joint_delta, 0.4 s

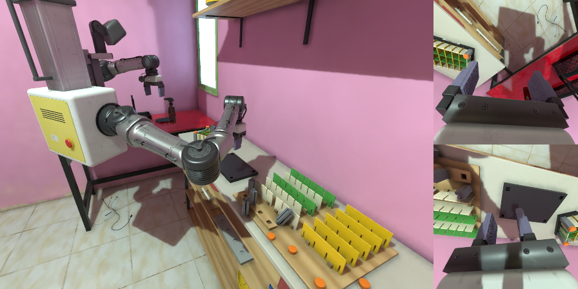R joints 121 106 -105 118 90 -107 29, 293 -561 191, 0 1 -100, 27 96 1, 38. L joints 113 19 -87 99 113 -97 82, 449 12 336, 0 0 -100, 0 100 0, 94. Torso joints 218. Base. Camera -442 -883 557, 80 44 -41, 48 -88 -1

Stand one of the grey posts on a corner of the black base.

R398577548417450559392500 L499500499501499501500500 T502
